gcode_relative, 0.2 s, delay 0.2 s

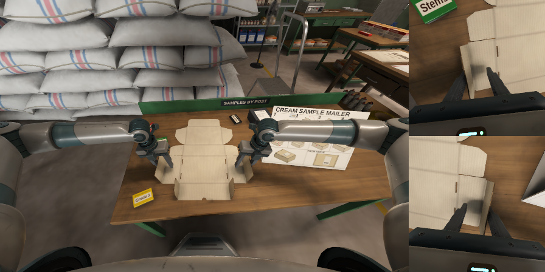R 488 -192 42, 0 15 -99, 0 -99 -15, 55. L 486 197 42, 0 -15 -99, 1 -99 15, 55. Base. Head 0 49. Camera 132 0 674, 66 0 -75, 0 -100 0

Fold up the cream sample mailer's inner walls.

T1 G91 G1 X-0.4 Y6.0 Z-1.7
T2 G91 G1 X0.0 Y-6.1 Z-1.6
